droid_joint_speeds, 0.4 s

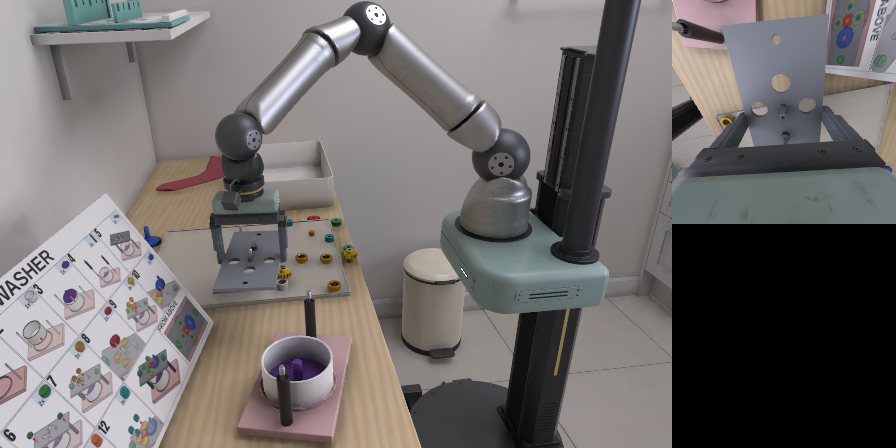R joints 21 45 55 95 -40 62 -39, 561 148 923, -1 0 -100, 100 -10 -1, 104. Torso joints 484. Base. Camera 489 995 1372, -9 -90 -42, -99 11 -3

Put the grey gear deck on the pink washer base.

[-0.40, -0.08, 0.04, -0.08, 0.08, 0.11, 0.48, 0.15, -0.001, 0.000, 0.000, 0.000]
